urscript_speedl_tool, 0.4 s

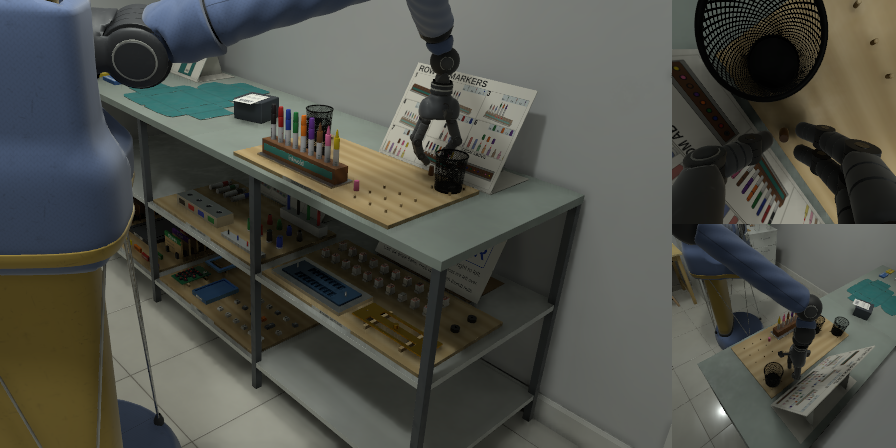R 299 592 1703, 0 100 -1, -99 0 -11, 26, tips 0 -25 177, 15 23 178, -15 23 178. Base. Camera 1462, 2 43 90, 100 -4 0

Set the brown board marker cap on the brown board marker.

speedl(in_tool([-0.001, -0.001, 0.059, 0.00, 0.00, 0.00]), a=5)
rq_move(211)
set_thumb([0.000, 0.000, 0.000])
set_index([0.000, 0.000, 0.000])
set_middle([0.000, 0.000, 0.000])
set_base([0.000, 0.000, 0.000])
